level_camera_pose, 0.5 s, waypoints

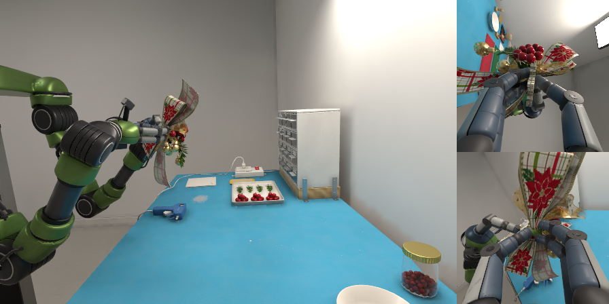R -198 47 714, 62 8 78, 73 31 -61, 4, tips 0 -9 142, 12 16 147, -12 7 144. L -208 53 762, 57 -3 -82, 2 -100 5, 0, tips 0 8 143, 12 -9 146, -12 -9 146. Camera 364, -1 17 99, 100 6 0
R451512428562508578573531439004t500500500i500500500m500500500 L448513441557497418502400505000t500500500i500500500m500500500

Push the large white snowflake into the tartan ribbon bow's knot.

R451512429562509578573532439000t500518491i500479491m500488494 L448513440557497418502400505001t500473483i500524488m500523488
